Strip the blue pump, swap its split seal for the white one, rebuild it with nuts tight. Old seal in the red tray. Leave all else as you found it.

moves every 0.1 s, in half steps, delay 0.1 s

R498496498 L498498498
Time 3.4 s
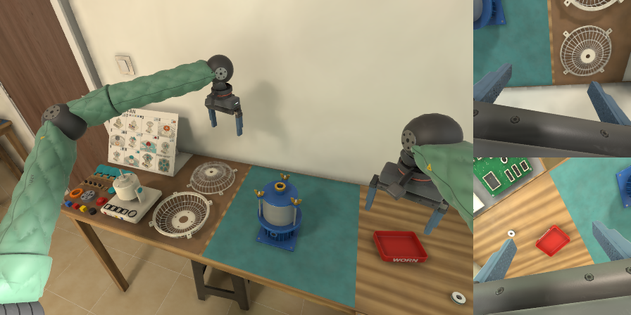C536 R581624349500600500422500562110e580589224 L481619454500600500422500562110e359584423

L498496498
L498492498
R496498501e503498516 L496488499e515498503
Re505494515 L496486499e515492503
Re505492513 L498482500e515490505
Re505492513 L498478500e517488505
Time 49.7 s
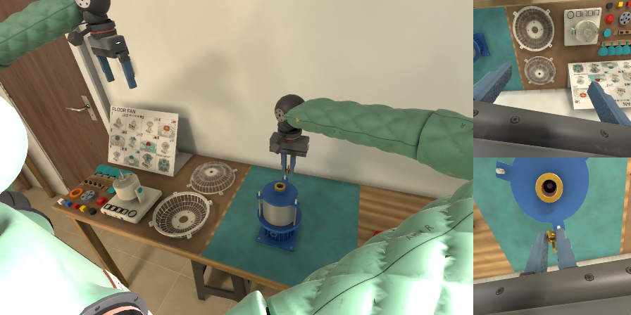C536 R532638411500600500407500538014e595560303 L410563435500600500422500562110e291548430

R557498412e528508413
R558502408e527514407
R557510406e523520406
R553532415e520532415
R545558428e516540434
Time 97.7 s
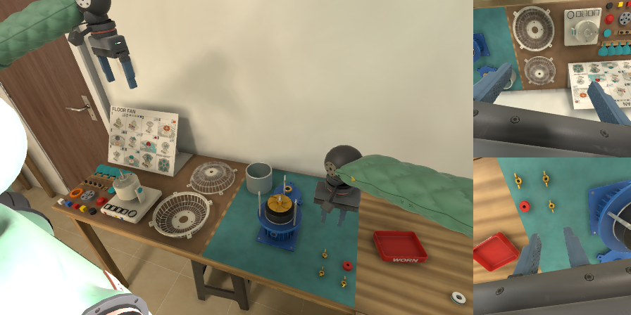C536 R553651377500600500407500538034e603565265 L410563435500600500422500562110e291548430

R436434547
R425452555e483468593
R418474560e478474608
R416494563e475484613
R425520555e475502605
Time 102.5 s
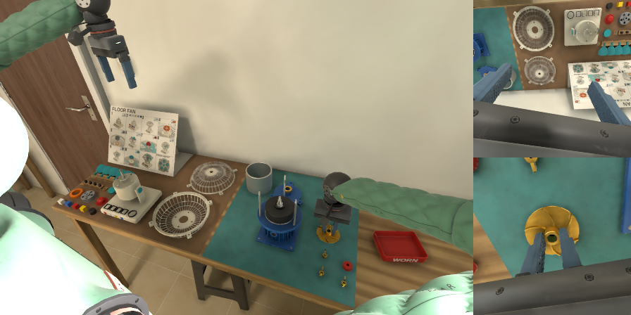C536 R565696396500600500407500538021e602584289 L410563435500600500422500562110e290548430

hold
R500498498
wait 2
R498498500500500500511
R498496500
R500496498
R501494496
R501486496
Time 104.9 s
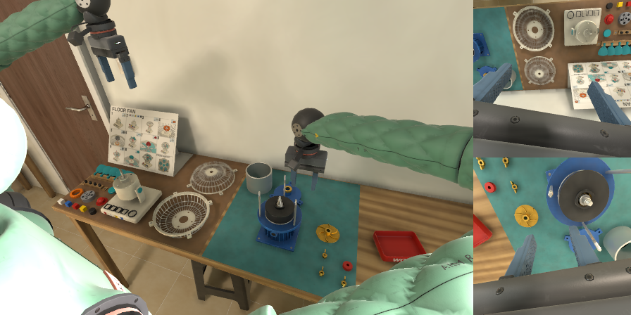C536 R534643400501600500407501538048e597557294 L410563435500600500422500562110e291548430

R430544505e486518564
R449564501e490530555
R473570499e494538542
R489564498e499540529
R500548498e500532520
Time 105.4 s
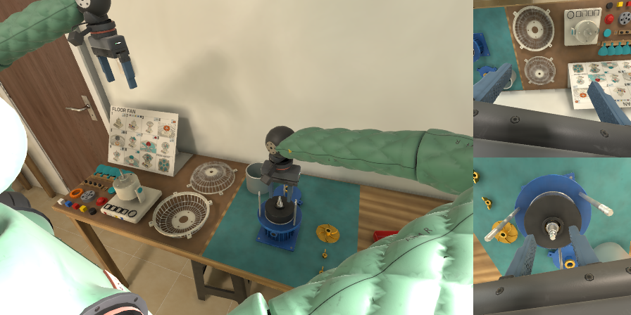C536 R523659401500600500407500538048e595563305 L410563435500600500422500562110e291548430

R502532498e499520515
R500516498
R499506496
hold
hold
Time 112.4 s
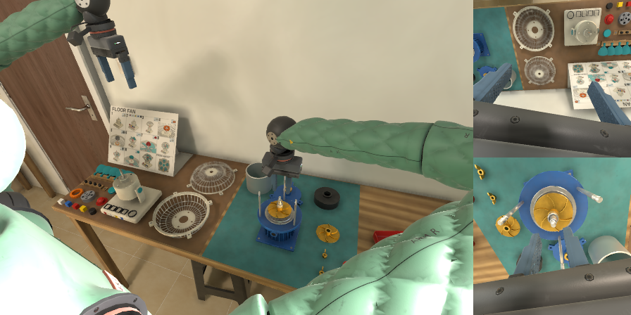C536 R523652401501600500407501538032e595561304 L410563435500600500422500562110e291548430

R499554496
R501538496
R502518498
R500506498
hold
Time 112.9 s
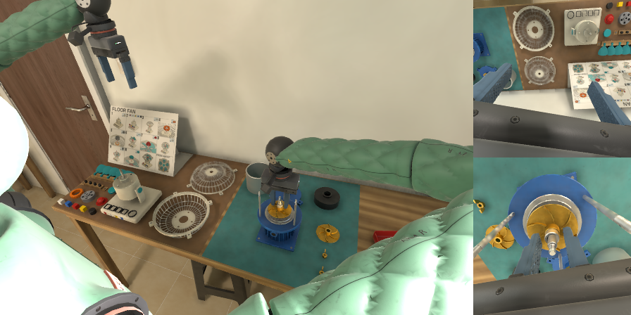C536 R523664401500600500407500538032e595565307 L410563435500600500422500562110e291548430

hold
R502498498500500500477
hold
hold
hold
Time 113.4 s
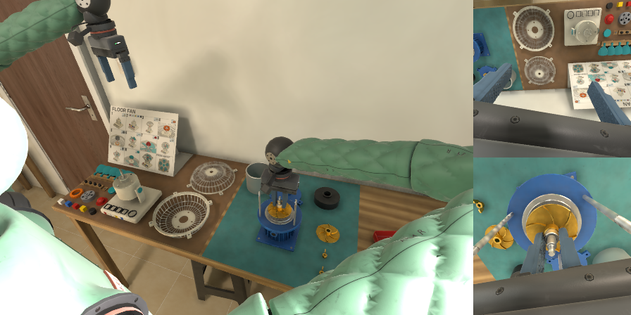C536 R522664401500600500407500538019e595566307 L410563435500600500422500562110e291548430

hold
hold
R499486496
R499472496
R501448496
R502428498e497470493
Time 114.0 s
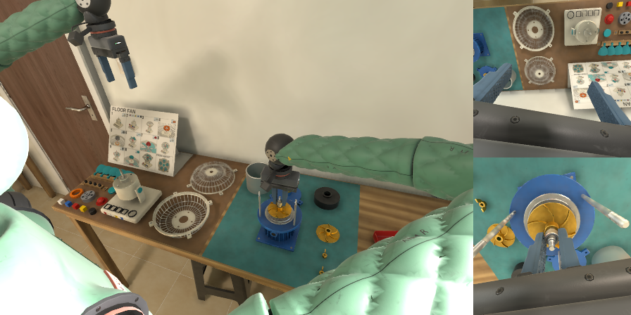C536 R523658401500600500407500538019e595563305 L410563435500600500422500562110e291548430

R503416495e496464489
R511422492e499470484
R532446484e507486470
R554468475e514500455
R577488465e519512439
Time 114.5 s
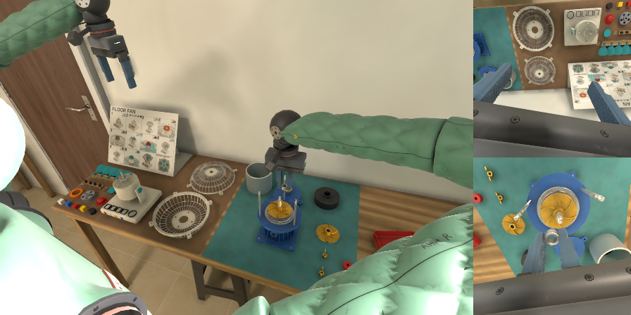C536 R529642398500600500407500538019e596556295 L410563435500600500422500562110e291548430

R592498458e521518429
R597512455e522526425
R596526457e518532435
R583546464e515534450
R571566468e512540465
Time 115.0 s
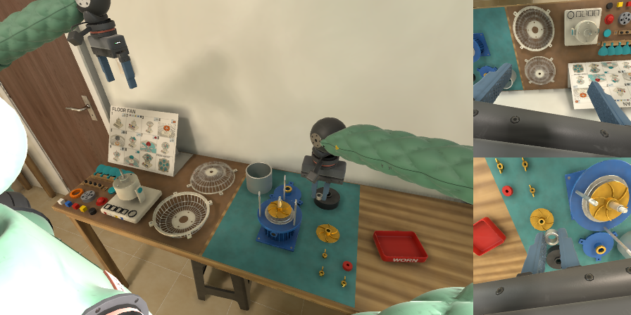C536 R554648388500600500407500538019e602562274 L410563435500600500422500562110e290548430

R562580472e510546478
R556588473e509542482
R552590476500500500500
R552590476
R548590477
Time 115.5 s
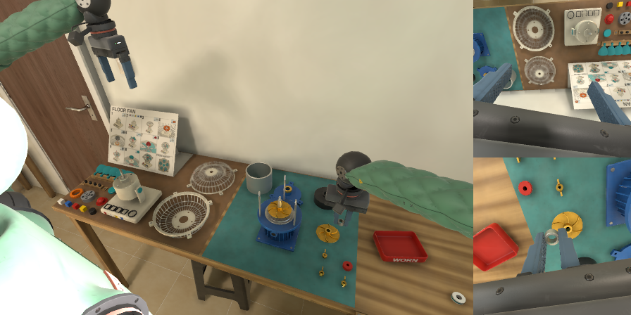C536 R570672381500600500407500538019e604574267 L410563435500600500422500562110e291548430

R543588478e503538506
R533584483
R520572490
R507558495
R502540498
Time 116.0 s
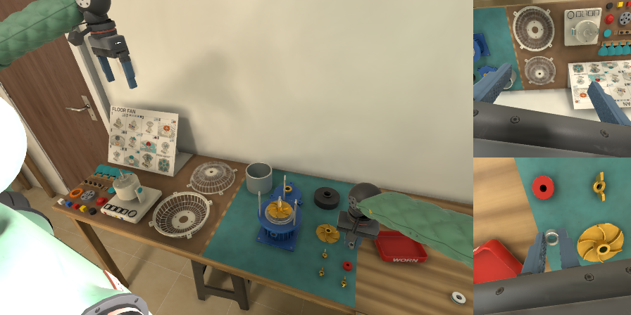C536 R578694378500600500407500538019e605583267 L410563435500600500422500562110e290548430

R500524498
R498512498
hold
hold
hold
R500498498500500500511
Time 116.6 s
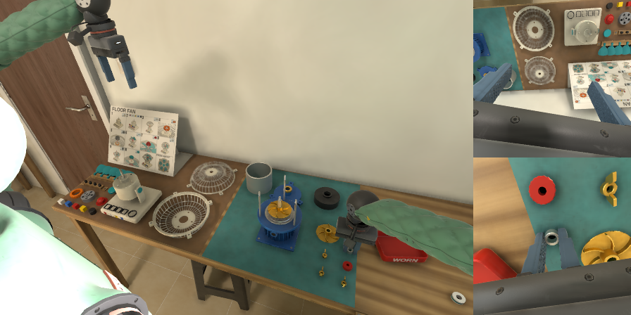C536 R578698377500600500407500538019e605585268 L410563435500600500422500562110e290548430

R500496498
hold
R500494498
R500486498
R500472500e499490506
R496448501e499478504
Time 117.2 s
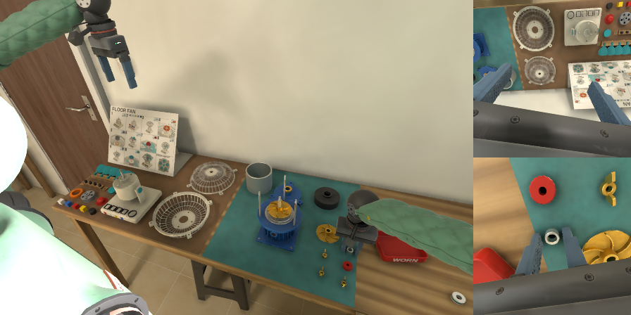C536 R578696377500600500407500538030e605584267 L410563435500600500422500562110e290548430

R488428502500500500504e498472500
R475412507e497466507
R462406513e496466513
R453400519e496464521
R448408518e495464525
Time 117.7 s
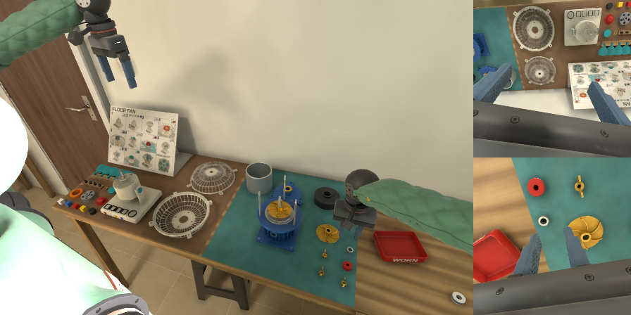C536 R571674380500600500407500538034e604574266 L410563435500600500422500562110e290548430

R447408522e493464536
R445408523e491462538
R441414521e491462538
R435420525e487464551
R424436531e486468564
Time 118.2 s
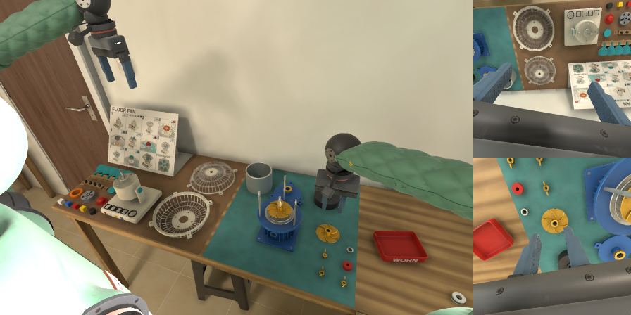C536 R556650387500600500407500538034e602562274 L410563435500600500422500562110e291548430

R411454535e482472579
R404474539e479482592
R406492538e477486592
R417510532e478498586
R428524528e478506579
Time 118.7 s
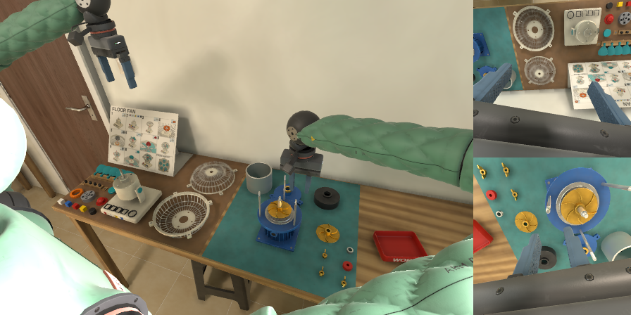C536 R531643397501600500407501538034e596556296 L410563435500600500422500562110e291548430

R454550517e486526564
R479568506e494538544
R494572499e500544531
R499570496e501540524
R501552496
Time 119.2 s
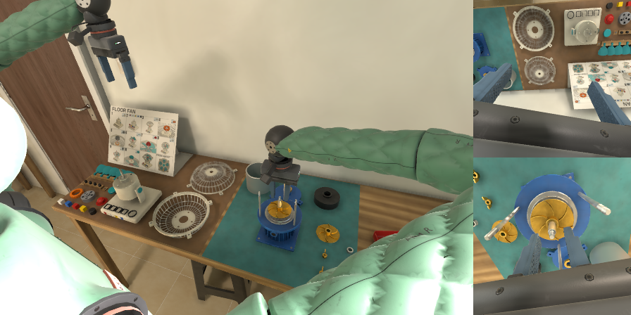C536 R523659401500600500407500538034e595564306 L410563435500600500422500562110e291548430

R500532498
R500518498
hold
R502500498
R502498498500500500476
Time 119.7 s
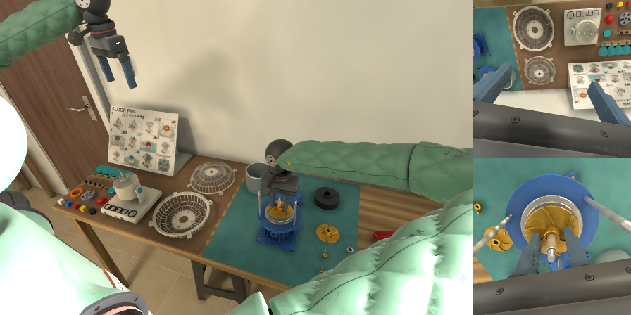C536 R522666401500600500407500538034e595567307 L410563435500600500422500562110e291548430

hold
hold
hold
hold
hold
R499486496
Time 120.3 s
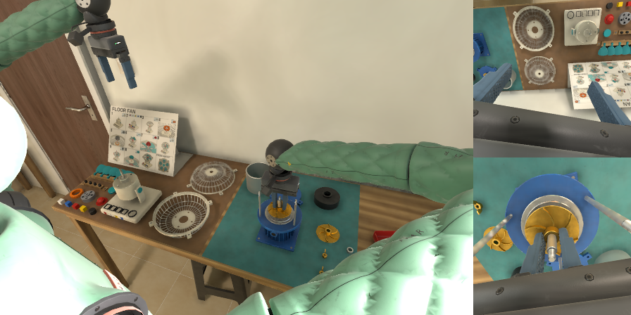C536 R523666401500600500407500538021e595567307 L410563435500600500422500562110e291548430

R499472496
R500450498
R500430498e497468493
R501416496e496462489
R504410497e496466489
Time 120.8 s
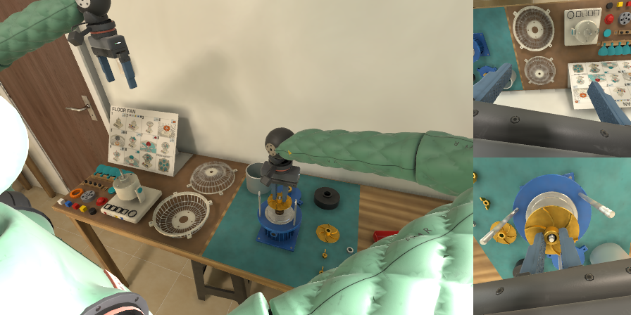C536 R523652401500600500407500538021e594560304 L410563435500600500422500562110e291548430

R514422499e497470486
R529442503
R556468508
R581488511
R598498512
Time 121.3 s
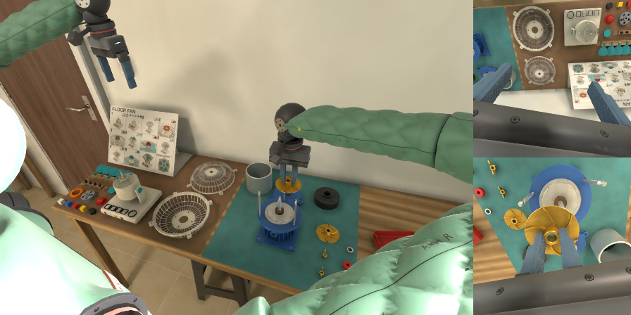C536 R534639403500600500407500538021e596556296 L410563435500600500422500562110e291548430

R600506512e510518480
R598522512e510522486
R590538511e509530494
R581558511e509540502
R571572511e506544511
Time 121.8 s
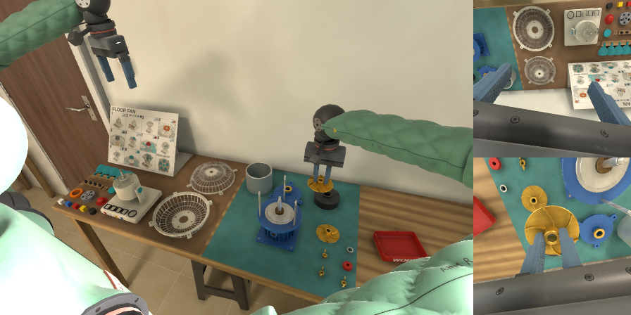C536 R560648407500600499407500538021e599562290 L410563435500600500422500562110e290548430

R563580508e505546515
R558580507e503546518
R558582505e502546520
R556584506e500546522
R554586506
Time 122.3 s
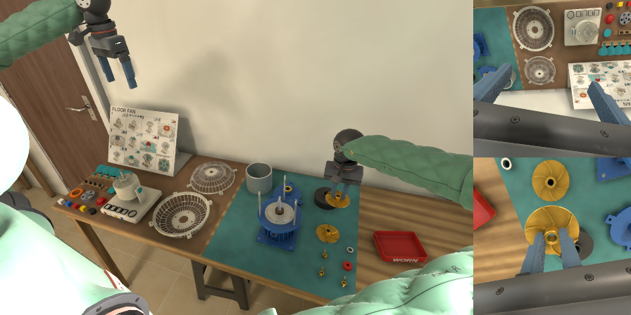C536 R577672410500600499407500538021e600574292 L410563435500600500422500562110e290548430

R546584506
R533578502
R518566501
R508552499e494528523
R504536497
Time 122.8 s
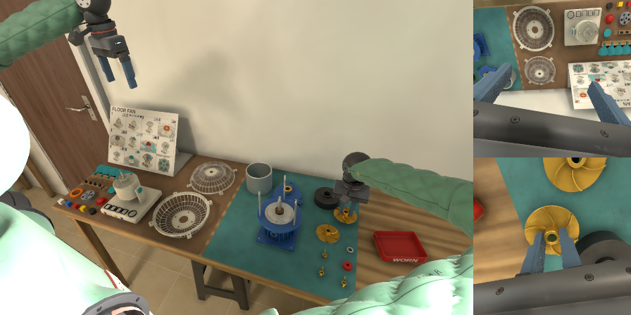C536 R585692411500600499407500538021e600584296 L410563435500600500422500562110e290548430

R500520498
R498510498
R500502498
hold
hold
R500498498500498500511
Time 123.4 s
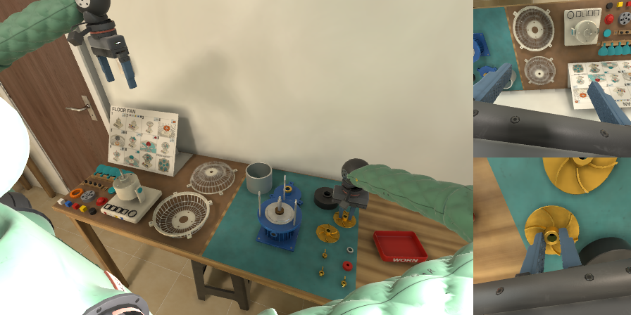C536 R585696411500600500407500538021e600586297 L410563435500600500422500562110e290548430

R500496498
hold
R502494498
R502486498
R500472498
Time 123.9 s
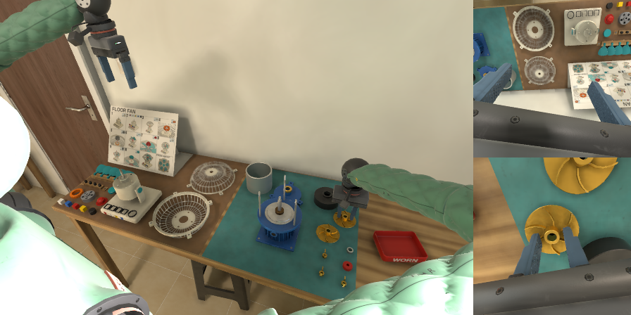C536 R585695411500600499407500537032e600585297 L410563435500600500422500562110e290548430

R493448497
R487426494500500500510
R472412491e499466496
R455406490e497456496
R443406488e496456499
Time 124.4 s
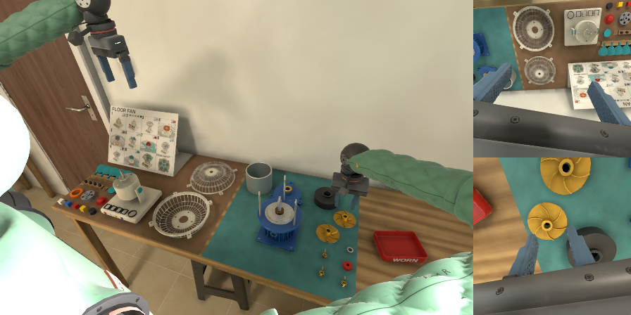C536 R579675410500600500407500537042e601576293 L410563435500600500422500562110e290548430

R437410488e496462499
R437410488e494464503
R435410488e493462505
R430418487e492466510
R422424484e489466516
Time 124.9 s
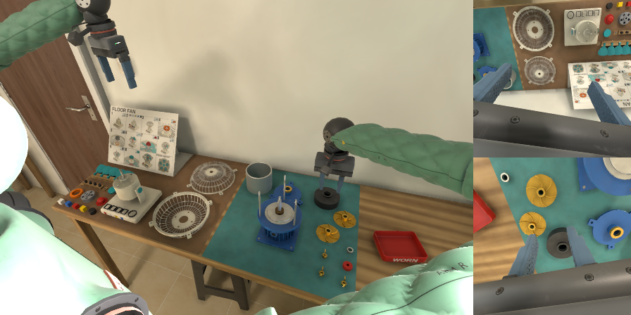C536 R560651407501600500407501537042e599564291 L410563435500600500422500562110e290548430

R413442482e488472523
R403458482e488480531
R397482481e487484537
R397500481
R411526484500500502500
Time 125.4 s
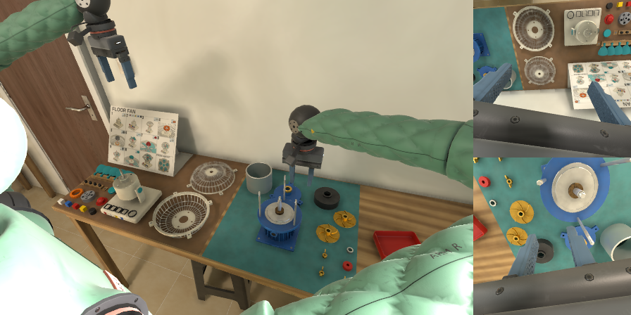C536 R534643403501600500407501537042e596557297 L410563435500600500422500562110e291548430

R428550485
R457572488e492532544
R480580494
R493580495
R499570496
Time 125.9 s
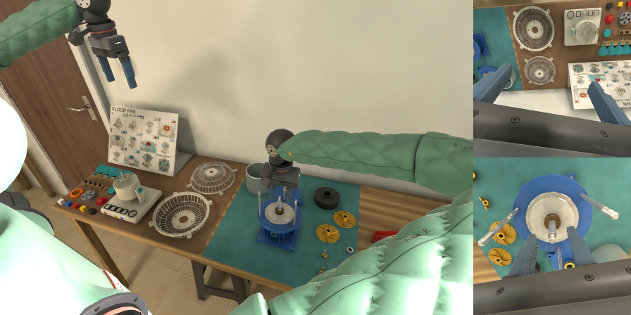C536 R522662401500600499407500537042e595565306 L410563435500600500422500562110e291548430

R502552498
R500536498e496518519
R500516498e495508515
R500504498e500512508
R501500496e499510506
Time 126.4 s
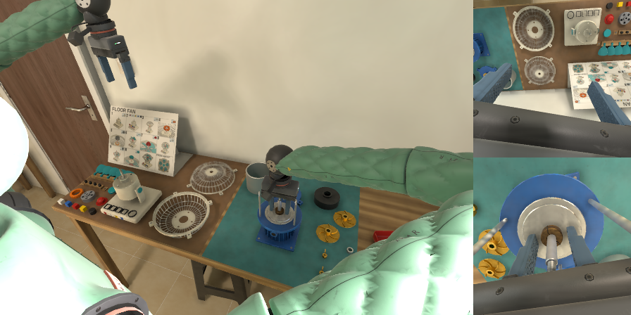C536 R522671401500600500407500537042e595569308 L410563435500600500422500562110e291548430

hold
hold
R500496498500500500475
R500498498
hold
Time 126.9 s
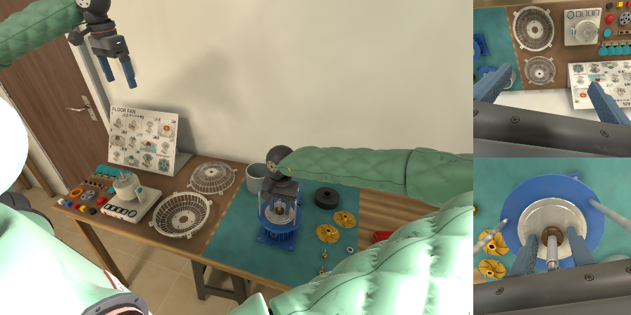C536 R523671401500600500407500537029e595569308 L410563435500600500422500562110e291548430

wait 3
R499488496
R499476496
R500458498
R500444498
R499432496
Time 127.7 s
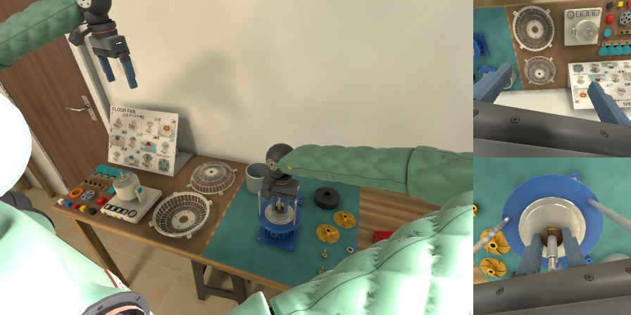C536 R523668401500600499407500537029e595567307 L410563436500600500422500562110e291548430

R499432496
R500436498e496476499
R502436498e494474499
R507424497e496472491
R517428493500502500500e499476484
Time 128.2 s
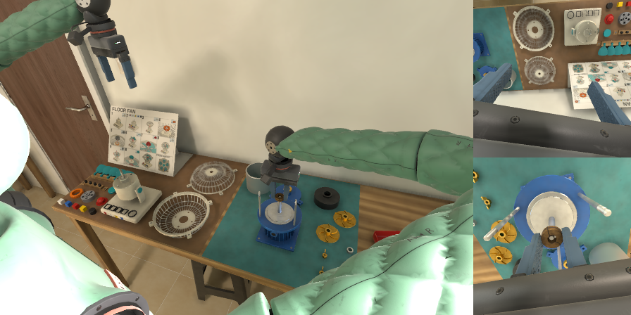C536 R523651401500600500407500537029e595559302 L410563435500600500422500562110e290548430

R541454488e507486470
R566472481500504500500e514498455
R589486475e519508439
R601492473500506500500
R602498470500506500500
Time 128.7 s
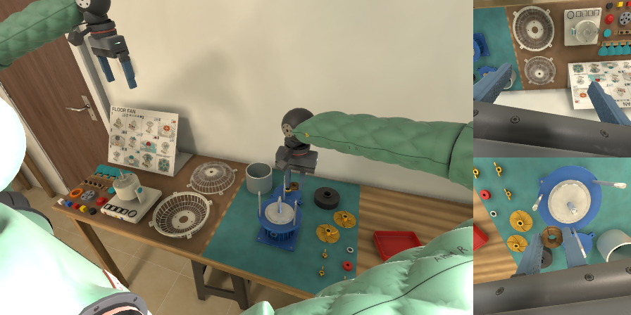C536 R539641397500600500408500539029e599558286 L410563435500600500422500562110e291548430

R600498471500504500500e514518444
R603500472500506498500e511518451
R601504473500506498500e509516453
R601512473500504500500e508520458
R601520473500504500500e507524464
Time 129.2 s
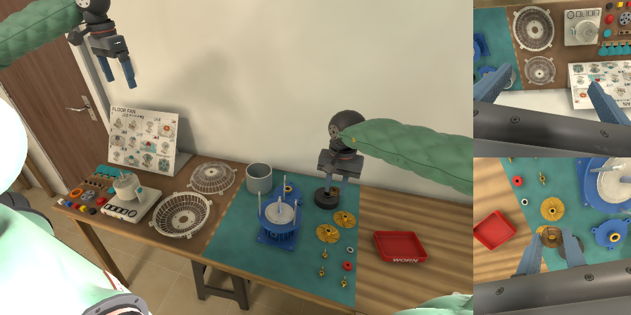C536 R567642390500600500410500544029e602562269 L410563435500600500422500562110e290548430

R599530473500506498500e507528472
R597536473502506498500e506528477
R595542474502504500500e506530477
R591542475500504500500e505530485
R591542475500506498500e503524495
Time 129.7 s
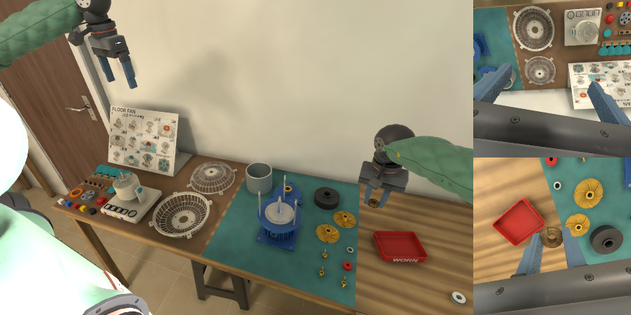C536 R594653383499600500412499548029e604570259 L410563435500600500422500562110e290548430

R587542477500506498500e503524495
R576552480500504498500e503524506
R560560483502504500500
R535560489502504500500
R515552493
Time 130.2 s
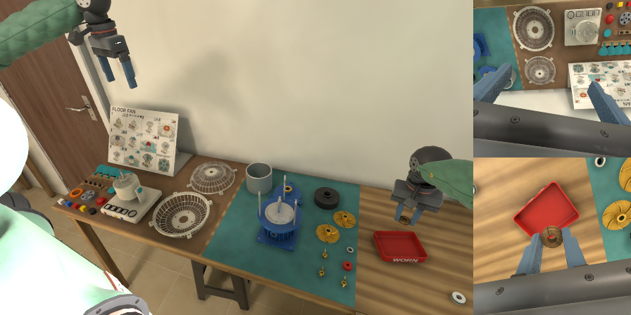C536 R615668378499600500415500552029e605576257 L411563435500600500422500562110e290548430

R504538497
R498520498
R496506499
hold
hold
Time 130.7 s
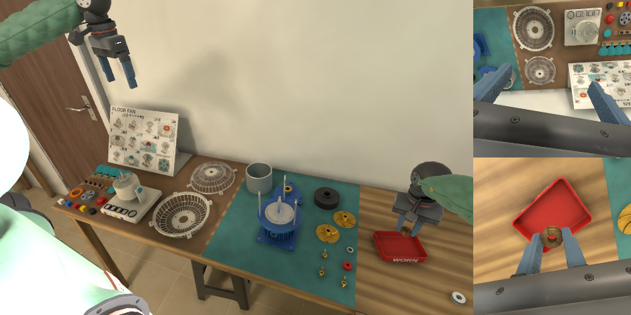C536 R616676378500600500415500553029e605578258 L410563435500600500422500562110e291548430

hold
hold
R498496500
hold
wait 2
R500506500
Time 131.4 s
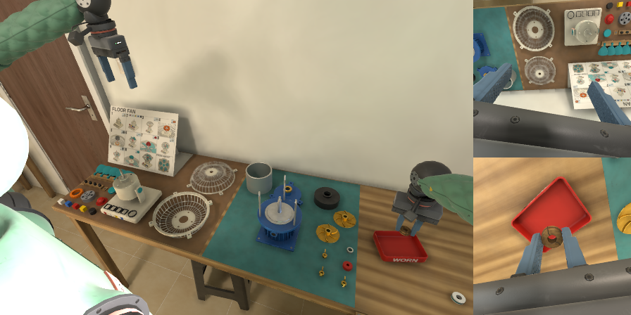C536 R616675378500600500415500553029e605578258 L410563435500600500422500562110e291548430

R502518500
R504538499
R504556499e501516536
R502562500e501520536
R500558500
